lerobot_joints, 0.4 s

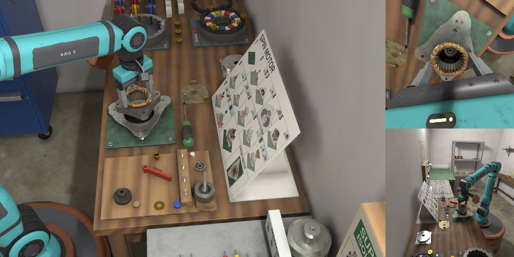R joints -14 -11 116 0 75 -91, 519 117 913, 1 0 -100, -96 -27 -1, 86. Camera 233 -841 1801, 30 62 -73, 89 -46 -1
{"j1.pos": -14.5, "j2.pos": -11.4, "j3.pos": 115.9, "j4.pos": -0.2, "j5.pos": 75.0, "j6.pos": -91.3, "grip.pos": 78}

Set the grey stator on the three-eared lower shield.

{"j1.pos": -14.5, "j2.pos": -11.2, "j3.pos": 118.1, "j4.pos": -0.1, "j5.pos": 72.7, "j6.pos": -91.3, "grip.pos": 69}
